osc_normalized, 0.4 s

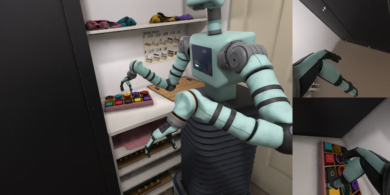R 448 -374 151, 1 -1 -100, 66 -75 1, 69, tips 13 -2 104, 18 81 105, 3 80 105. L 417 310 162, 0 0 -100, -100 0 0, 81, tips 13 10 103, 18 -89 104, 3 -90 105. Base. Camera 554 799 590, -18 -90 -40, -97 24 -9

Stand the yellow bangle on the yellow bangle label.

[-0.273, 0.250, 0.077, 0.000, 0.000, 0.000, -0.73, 0.000, 0.000, 0.000, 0.000, 0.000, 0.000, 0.000, 0.000, 0.000, 0.000, 0.002, -0.001, 0.000, 0.000, 0.000, -1.00, 0.000, 0.000, 0.000, 0.000, 0.000, 0.000, 0.000, 0.000, 0.000, 0.000, 0.000, 0.000]
